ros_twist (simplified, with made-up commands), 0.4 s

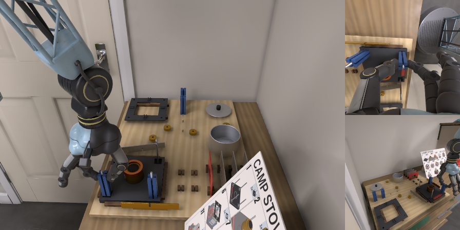R 487 -2 113, -5 1 -100, -99 12 5, 15, tips 0 -20 175, 30 95 176, 0 19 177, -30 95 177. Base. Camera 646 -483 634, 5 81 -58, 100 -7 -2

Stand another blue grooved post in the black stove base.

twist: {linear: {x: -0.002, y: 0.001, z: -0.025}, angular: {x: 0.00, y: 0.01, z: 0.00}}
gripper: {position: 0.000}
thumb: {thumb_x: 0.000, thumb_y: 0.000, thumb_z: 0.000}
index: {index_x: 0.000, index_y: 0.000, index_z: 0.000}
middle: {middle_x: 0.000, middle_y: 0.000, middle_z: 0.000}
ring: {ring_x: 0.000, ring_y: 0.000, ring_z: 0.000}
cmd_vel: {linear: {x: 0.000, y: 0.000}, angular: {z: 0.000}}
